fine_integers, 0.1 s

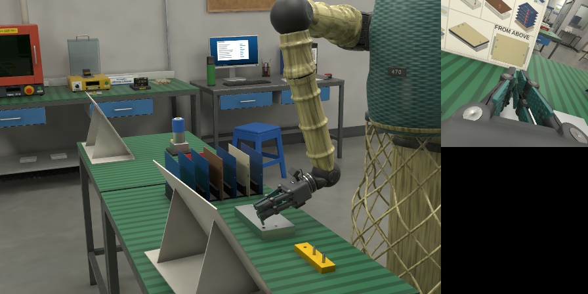R 669 -170 888, 85 -39 -35, -42 -91 0, 7. Base. Camera 1854 771 1468, -71 -66 -25, -68 74 -2
66889,-17003,88807,23424,-5103,16253,693,0,0,0

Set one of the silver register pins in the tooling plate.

66807,-17017,88682,23363,-5118,16359,0,-7,0,-5
